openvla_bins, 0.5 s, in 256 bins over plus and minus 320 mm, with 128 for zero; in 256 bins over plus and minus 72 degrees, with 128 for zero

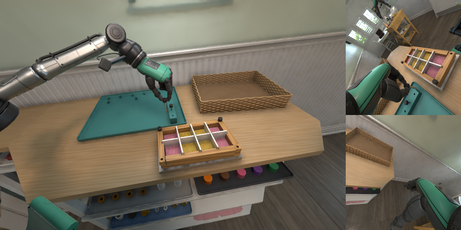R 477 -17 115, 7 77 63, 39 -60 70, 96, tips 15 -12 123, 21 106 124, 4 106 125, -13 107 122, -28 104 102. L -31 -61 454, 17 68 72, -95 -9 30, 3, tips 15 -35 124, 16 -60 125, 6 -45 63, -10 -42 56, -22 -41 51. Base. Head 23 29. Camera 388, -8 -78 -63

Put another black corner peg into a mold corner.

128 128 128 128 128 128 255 128 128 128 128 128 128 128 128 128 128 128 128 128 128 128 124 164 85 132 165 159 0 128 128 128 128 128 128 128 128 128 128 127 127 128 128 128 128 128 128 128 128
